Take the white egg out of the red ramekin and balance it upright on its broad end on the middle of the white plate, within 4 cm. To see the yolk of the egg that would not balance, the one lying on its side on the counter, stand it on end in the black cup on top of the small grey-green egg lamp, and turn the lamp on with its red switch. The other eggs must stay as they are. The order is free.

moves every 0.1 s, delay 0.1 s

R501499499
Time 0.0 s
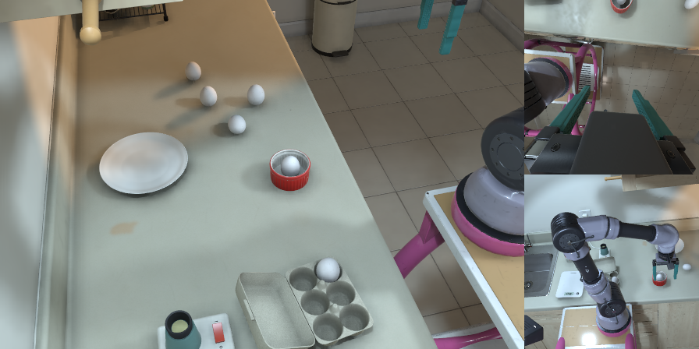C546 R577630463500600500477500597080e621534382

R498501499500501500500
R494505498500503500496
R486512496500506500500
R476519494500510500491
R468526493500513500500
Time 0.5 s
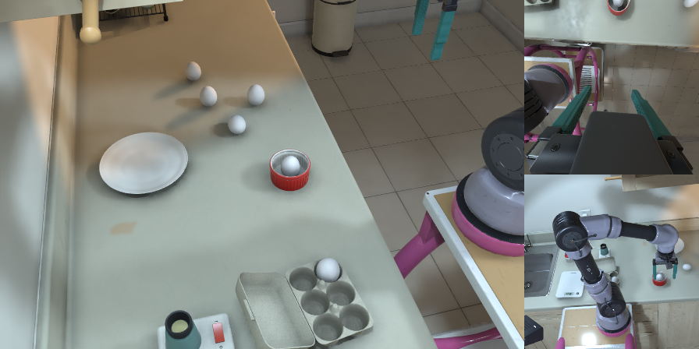C546 R573634462500600500483500599071e619534384

R463530492500515501496
R460532491500516501500
R459532491501516501496
R459532491501517501500
R460532491500517501496
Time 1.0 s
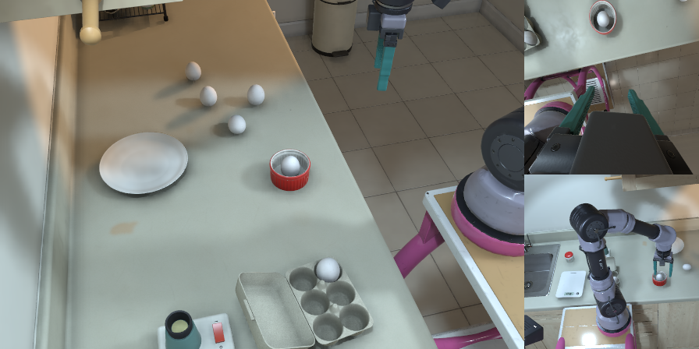C546 R553650458501600500511500599063e609531398

R460532491500516501500
R459532491500516501495
R459532491500517501500
R460533491500517501497
R460533491501516501500
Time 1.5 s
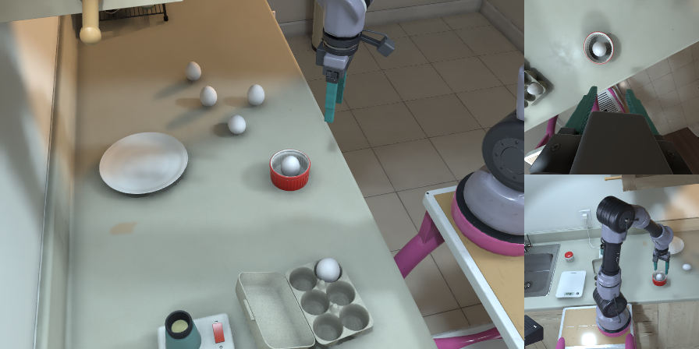C546 R534666455500600500537500593054e592534418

R462534492501516501500e456517529
R467535493500514501500
R476536495500512501500
R486530496500508501500
R495521497500504500497
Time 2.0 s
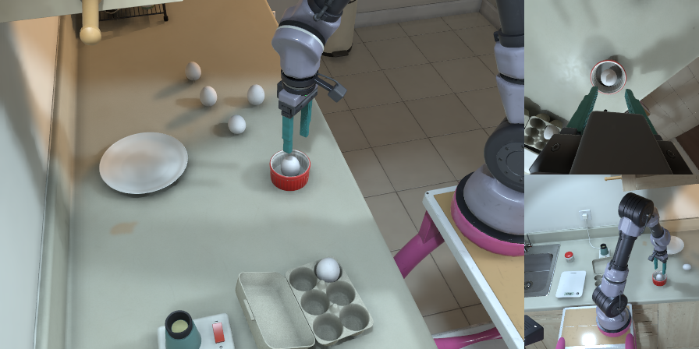C546 R514687451500600500561500579051e570543432

R500510499501502500500
hold
R501499499500500501500
hold
R501499500
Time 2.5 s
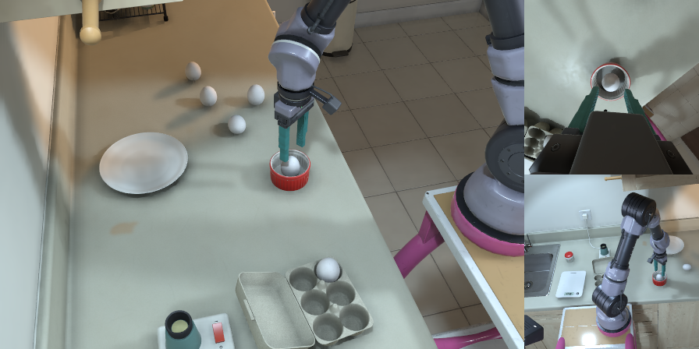C546 R514691451500600501563500578048e564546434

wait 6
R502498499
R502497498
hold
hold
hold
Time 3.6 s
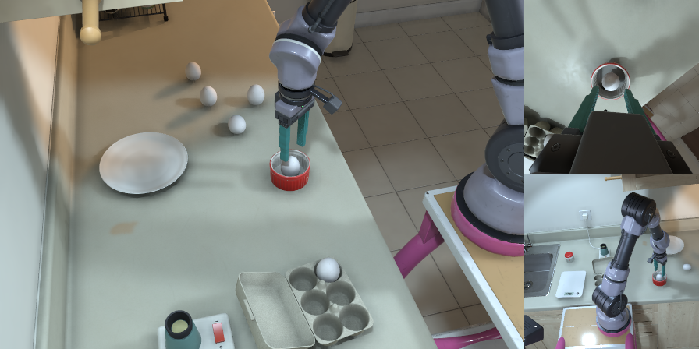C546 R514690451500600500563500578048e565545434

R501503499
R500508499
R499515498
R499519498
R500520499
R501517499
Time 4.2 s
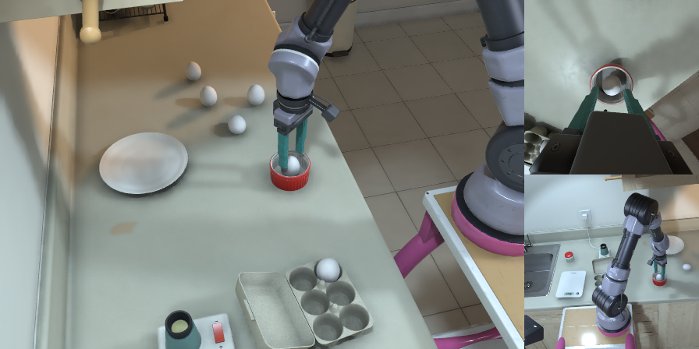C546 R513697450500600500563500578048e560549436

R501513499
R501509499
hold
R501500499
hold
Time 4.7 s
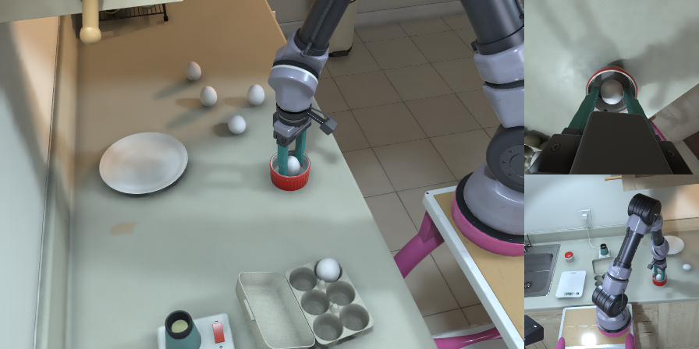C546 R513703450500600500563500578048e554552438

R501499499500500500497
hold
hold
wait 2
R501499500500500500497
hold
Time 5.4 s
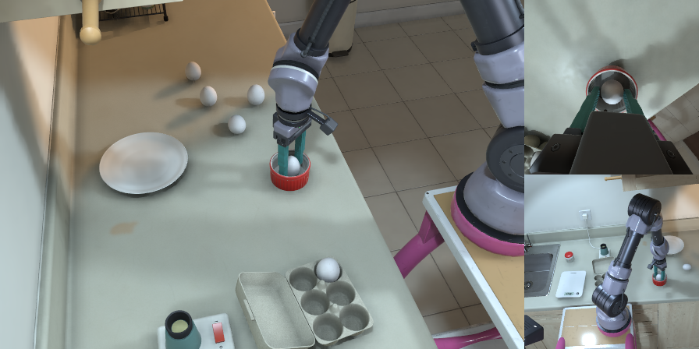C546 R513703450500600500563500578042e554552438

R501499499500500500497
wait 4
R501492500
R501484500
R501470500
R498461499500501500500
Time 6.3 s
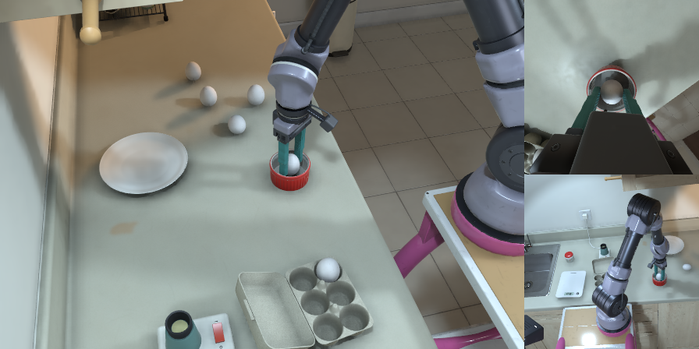C546 R513701451500600500563500578042e557551437

R484460500500504500500
R468467502500508500500
R455482503500511500500e485508501
R448495503500512500500
R445502504500512500500
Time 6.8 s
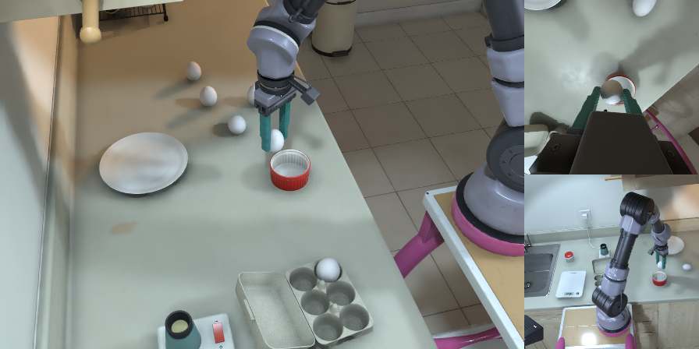C546 R501684452500600500570500571042e561547433

R445503504500513500500
R445502504500513500500
R445502504501513500500
R445502504501513500500
R445502504500513501500
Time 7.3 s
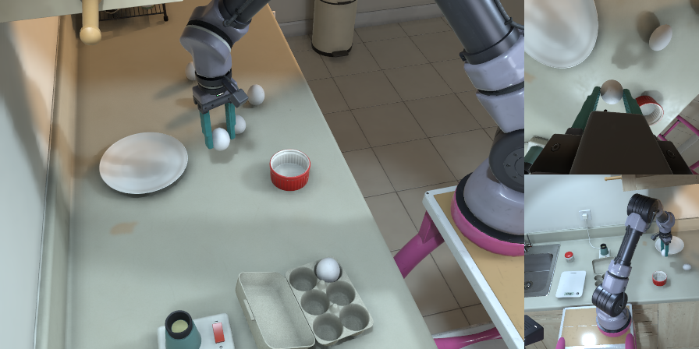C546 R472686455501600500585499553042e543559434

R445502504500513501500
R446502504501512501500e467537500
R448504503501512501500
R452508504500511501500
R461515502500509501500
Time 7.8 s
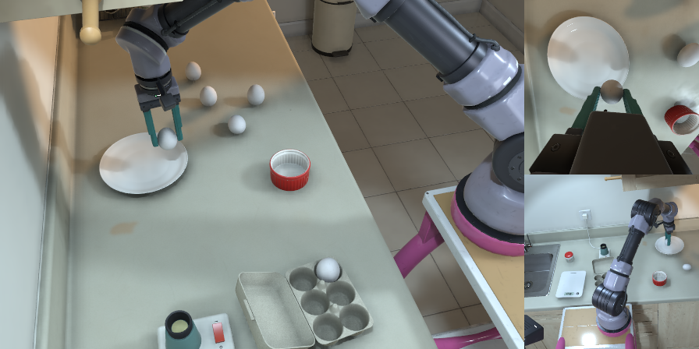C546 R444688458501600500595499532042e525578434

R472522501500507500500
R486524500
R496523500
R501516500
R501510500
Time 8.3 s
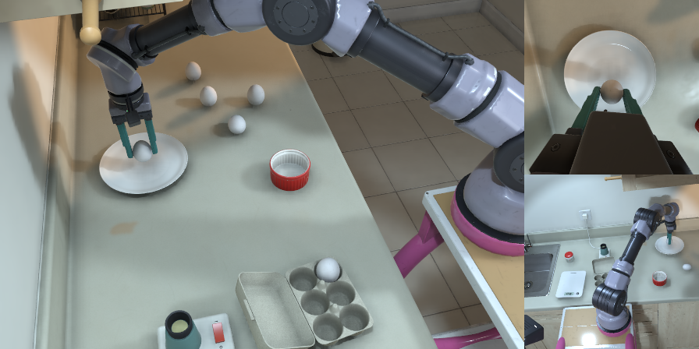C546 R431700459502600500597498522042e514595434

R502506500
R502505499501500501500
hold
hold
hold
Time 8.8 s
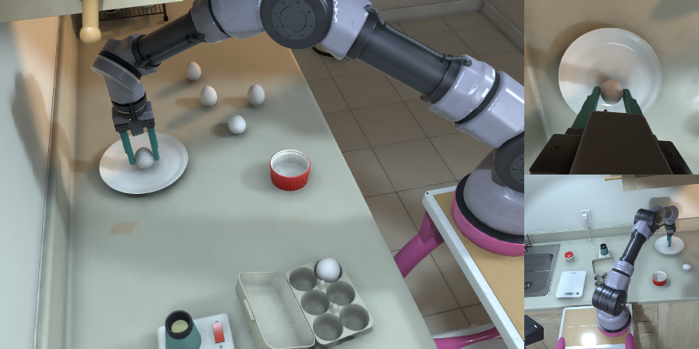C546 R431704459501600500597499523042e514596434

hold
hold
R501499500500500500516
hold
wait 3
R501498499
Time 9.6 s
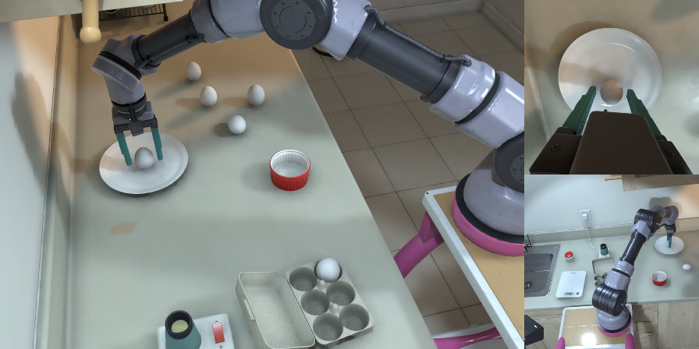C546 R431704459501600500597499523058e514596434

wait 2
R501492499
R501485499
R501472499
R503464501499500500500
R513459507496500499500
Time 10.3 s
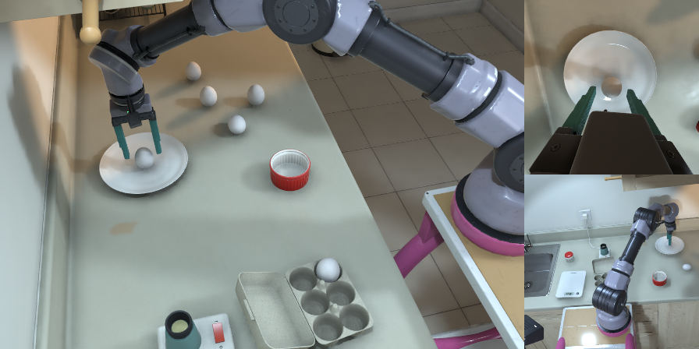C546 R431697459501600500597499523058e515593433

R525465514492500498500
R536479521489500498500
R542495524487500497500e523489538
R546503527485500496500
R546503527485500496500
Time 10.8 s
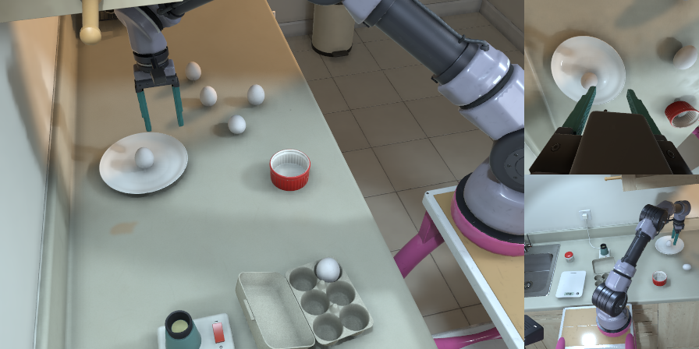C546 R446686468504599484597500523058e525583443

R546503526485500497500
R546503526486500497500
R546503527486500496500
R545503526486500496500
R541504524486500497500
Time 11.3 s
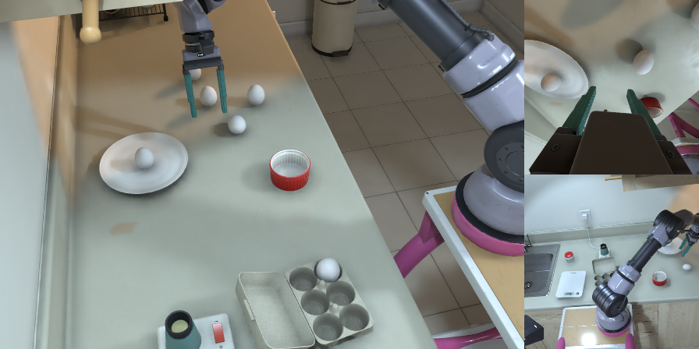C546 R470689481510591459597500523058e536584462

R535506520487500497500
R523509512491500498500
R512509505495500498500
R505505501498500499500
hold
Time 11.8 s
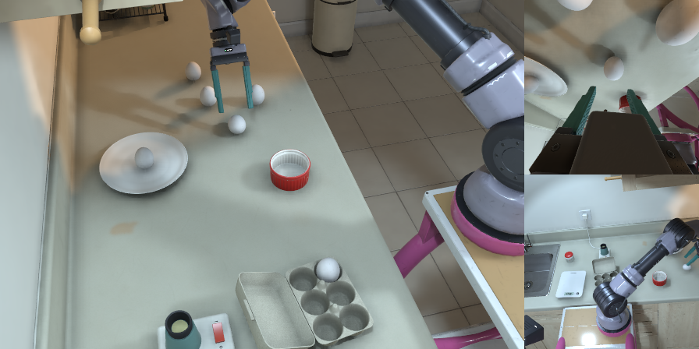C546 R482693489513582444597500523058e542591474

hold
hold
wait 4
R500498498
hold
hold
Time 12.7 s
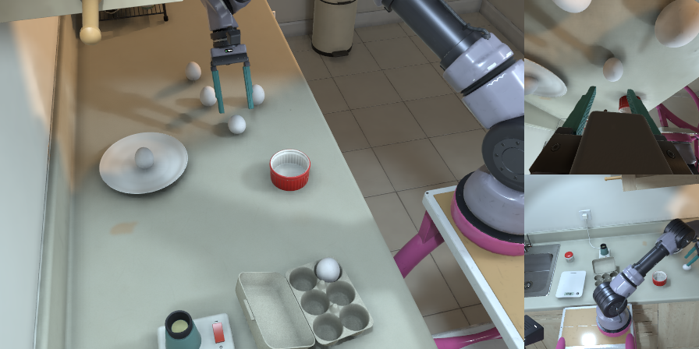C546 R482693489513582444597500522058e542592474

hold
R502505499
R501512500500500500497
R501522500
R501527500
R501525499500500501497e498517508
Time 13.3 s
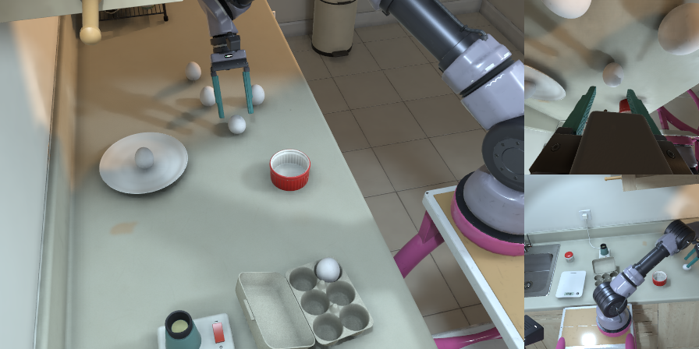C546 R482698489513582444597500523055e540595475

R501517499
R501508500
hold
hold
R501498499500500500497
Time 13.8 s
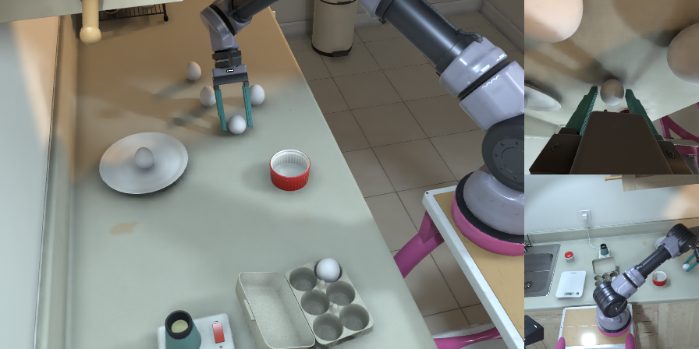C546 R482707489512582444597501523052e540600477

hold
R501498499500500500497
hold
R501498499500500500497
hold
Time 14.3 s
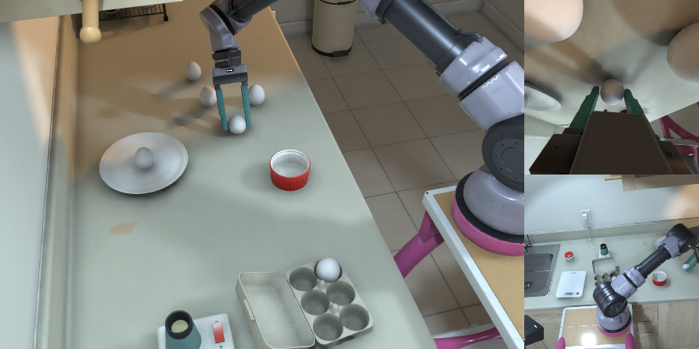C546 R482707489513582444597501523046e540600477

R501499499500500500497
hold
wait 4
R502499500
hold
hold
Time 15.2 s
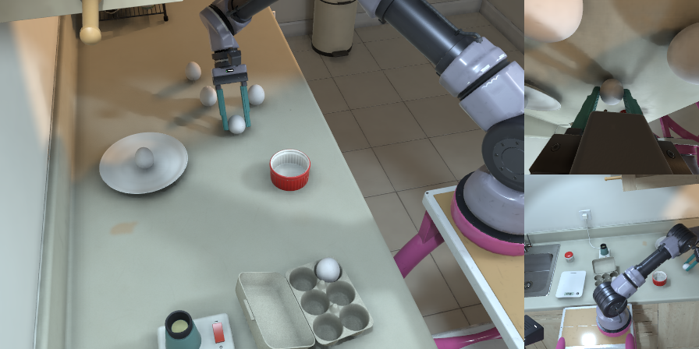C546 R482707489513582444597500523043e539600477

hold
R501492500
R501483500
R501468499
R501456497501500500500
R500450489503500501500
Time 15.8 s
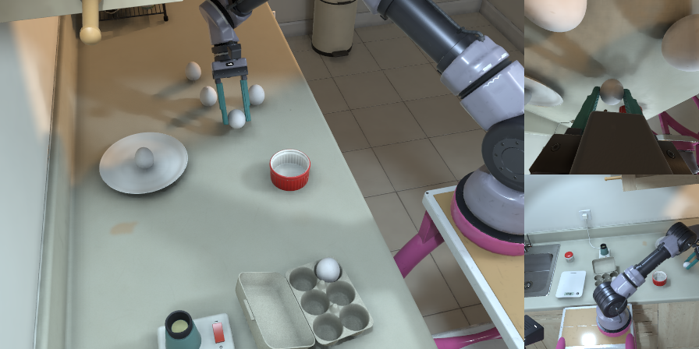C546 R482700489513582444597500522043e541596476

R499452478506499502500
R497467464511499504500
R496483453515499505500e510450458
R495494446517498506500e508455455
R494497445517498506500
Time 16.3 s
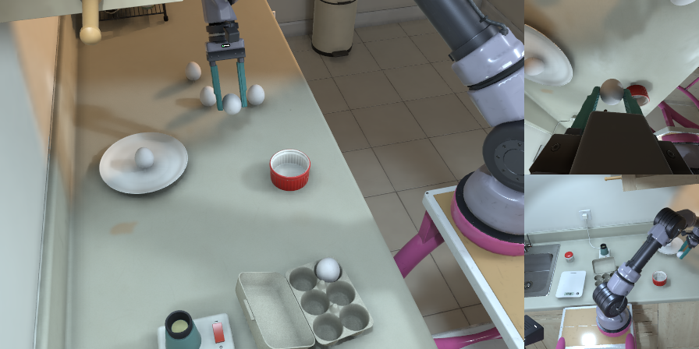C546 R480682476509590457597502524043e545573461

R494498445517498506500
R495498446517499506500
R495497445517499506500
R495497445517499506500
R494497445518498506500
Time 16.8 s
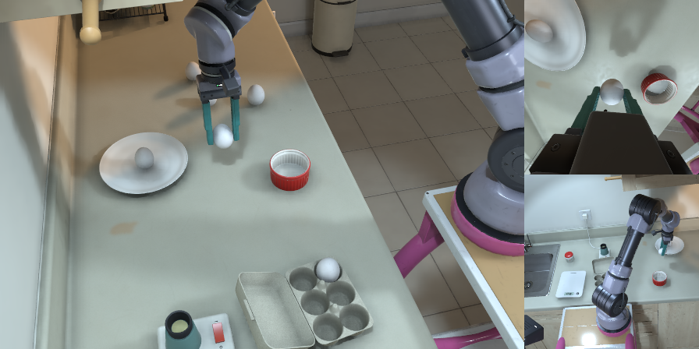C546 R477682448500599486596503527043e547556434

R494497446518498506500
R494497445517499506500
R495497445517499506500
R495496445518499506500e503500436
R495495445518498506500
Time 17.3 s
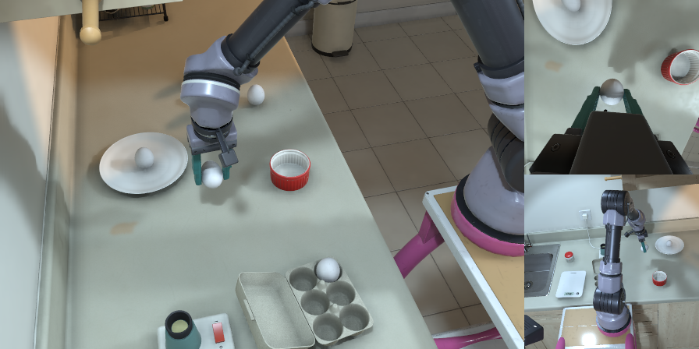C546 R473681420490598517595504531043e547550403

R494495445517498506500
R494496444517499506500
R494496444518499507500
R494495444518499507500
R494494444518498506500
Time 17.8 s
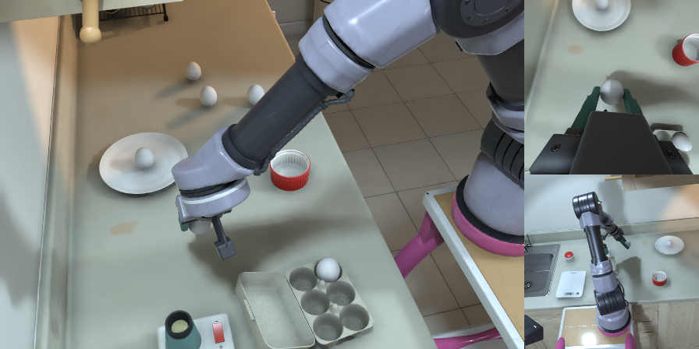C546 R469680392480587546594503535043e549555370

R495495445518498506500
R495495444518498506500
R495496445517499506500e507536449
R496498452517499506500e505539454
R497502461516499506500
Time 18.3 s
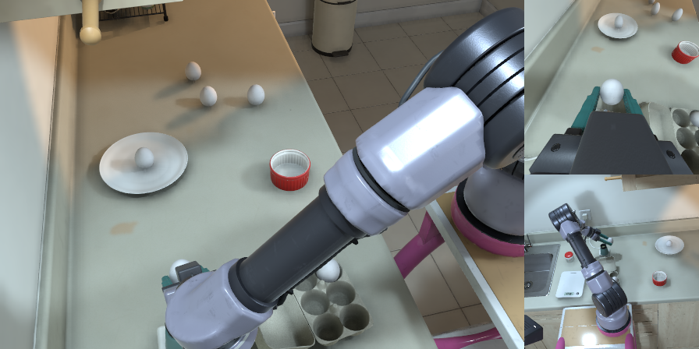C546 R465678365472568567592501538043e553571340

R498505476512499505500
R499505490507499503500
R500502499504499501500
hold
hold
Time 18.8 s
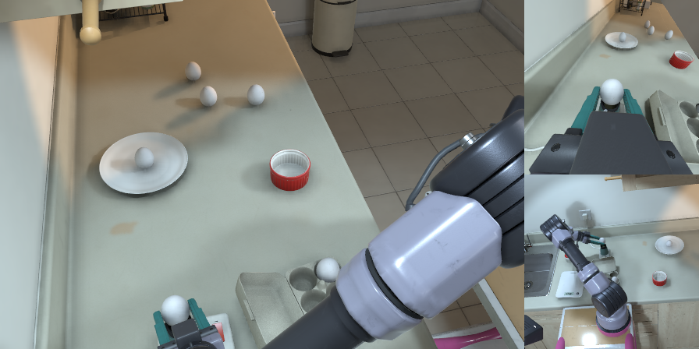C546 R464680351466551579592500539043e554584327

R501499501
hold
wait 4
R501498502
hold
hold
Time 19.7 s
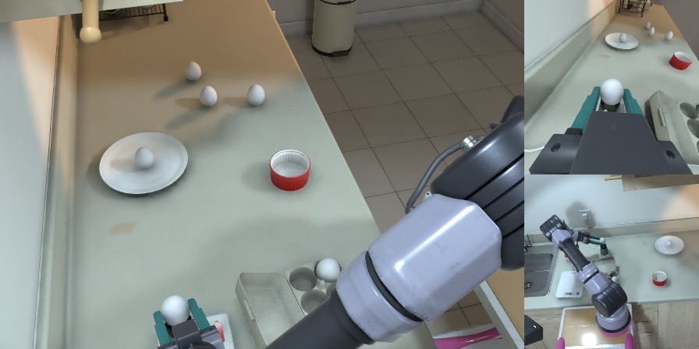C546 R463680352466550580592499540043e554584327

hold
R501504500
R502509500
R502511500
R501508501499500501500
R501504501
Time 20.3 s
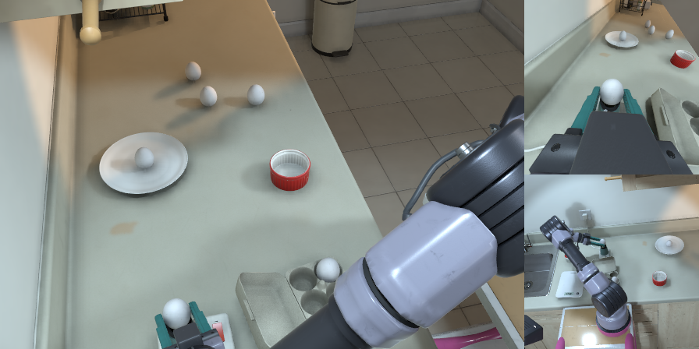C546 R464683352466550580592499540043e553586326

hold
hold
hold
R501499500500500500515
hold
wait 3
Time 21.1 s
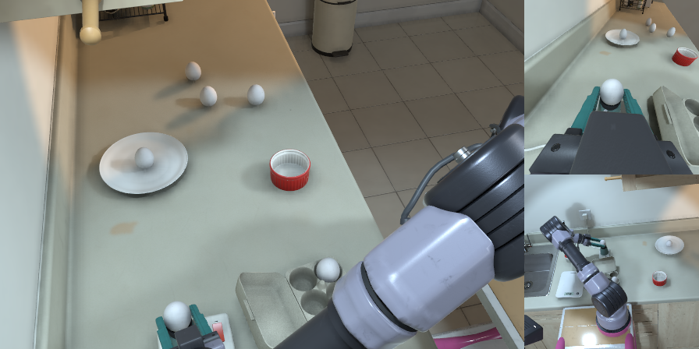C546 R464685352465550579592500540043e553587326

hold
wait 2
R502493498
R504485495
R506472489
R508463486499500500492
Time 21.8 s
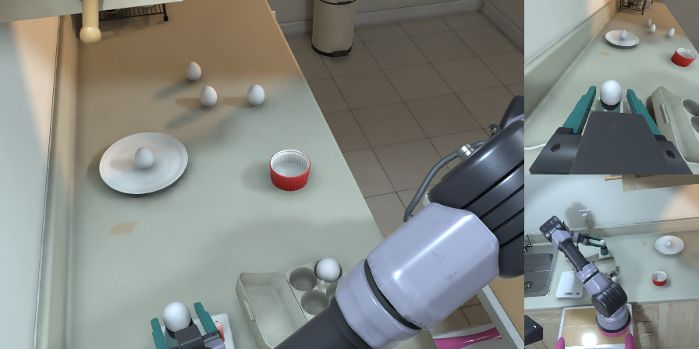C546 R464682351465550579592500540058e554585326

R510467489494499498500
R510478498488498496483
R509490506484497495500
R508498509482496494490
R508502510481496494500
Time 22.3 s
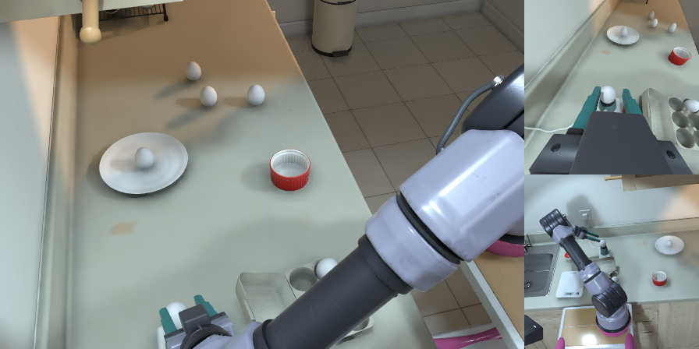C546 R468670347466563570591502542041e560570335

R508501511481496494490
R508501510481496494500
R508500510481496494491
R508500510481496494500
R509500509481496494494
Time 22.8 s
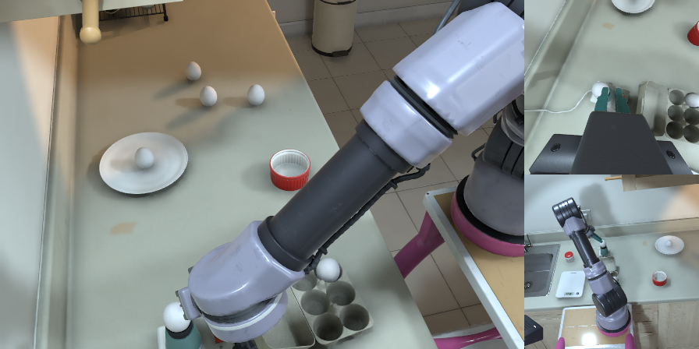C546 R472671352469585543588508547012e560555356

R509502509481496494500
R508505508481496494495
R506518506483497494500
R505532503485497495500
R503543500488497496500
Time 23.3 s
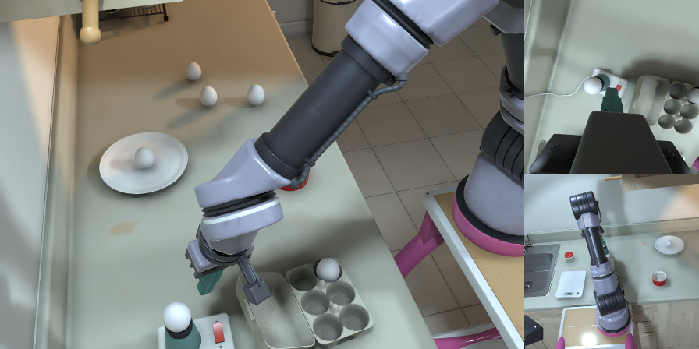C546 R476674356476596511586516549000e558548376

R502544499491498497500
R502542498493499498500
R502535498494499499500
R501525499496499499500
R502516499
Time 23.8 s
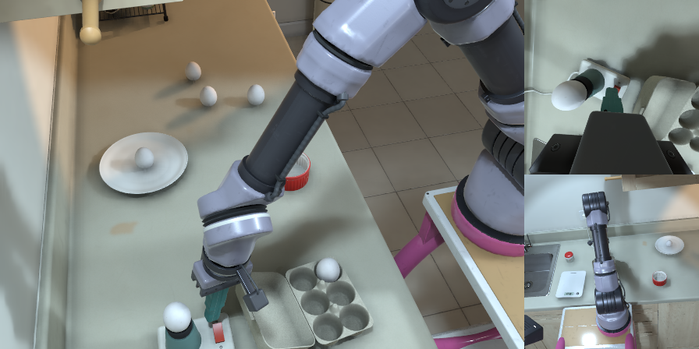C546 R476696356480598495585519549000e543556381

R502510500
R502507500
R501503500
R501501499
hold
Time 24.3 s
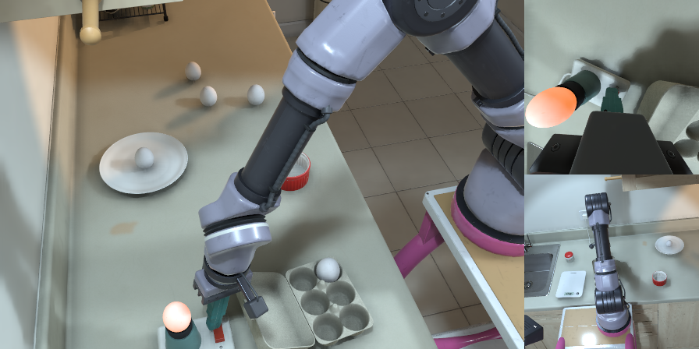C546 R476702356481598493585520549000e539559381

hold
R501493499
R502485499
R504471501e516484512
R509460503500500500510
R518454507500500500506
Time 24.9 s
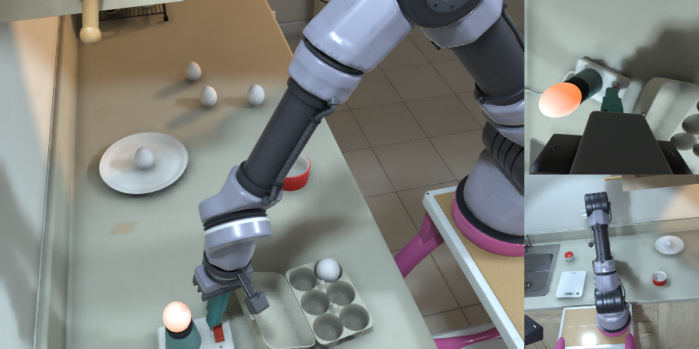C546 R477698356481598493585520549000e542556383

R527454509500500500529
R534457512
R538460514500500500540
R539465514500500500540
R535470512500500499540
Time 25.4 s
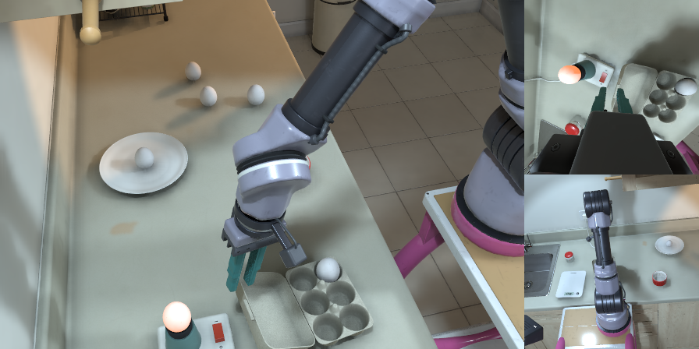C546 R491674361481598493585520549035e564541391

R526479509500500499530
R517487506
R509494502
R503497500
hold
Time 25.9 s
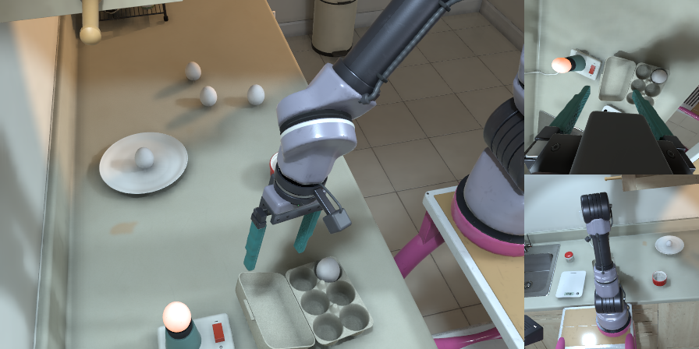C546 R502665365481598493585520549080e580535396

hold
hold
hold
R501499499
hold
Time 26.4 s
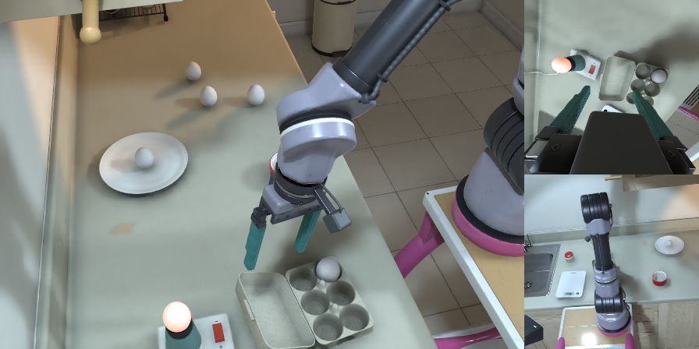C546 R502665365481598493585520549080e580535395

R501499499
hold
hold
hold
hold
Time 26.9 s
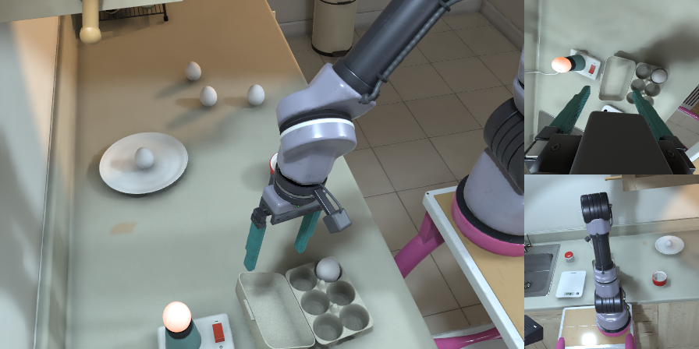C546 R502665365481598493585520549080e580535395

done
